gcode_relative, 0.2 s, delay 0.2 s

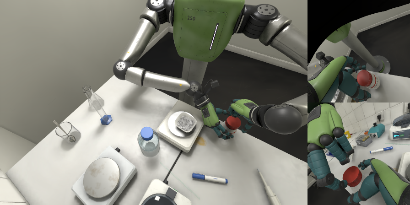R 417 227 977, -16 85 -50, 99 14 -8, 92, tips 15 -7 124, 24 100 125, 6 100 125, -10 41 66, -21 39 59. L 419 243 1044, 0 0 -100, 89 45 0, 82, tips 15 2 125, 23 -95 126, 6 -95 125, -10 -41 66, -21 -39 59. Camera 800 58 1593, -52 -25 -82, -36 93 -5

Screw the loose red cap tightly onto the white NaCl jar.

T1 G91 G1 X-2.3 Y-22.5 Z22.1 A0.0 B0.2 C0.3 S91.6
T2 G91 G1 X4.9 Y18.7 Z11.6 A0.0 B0.0 C7.8 S81.6
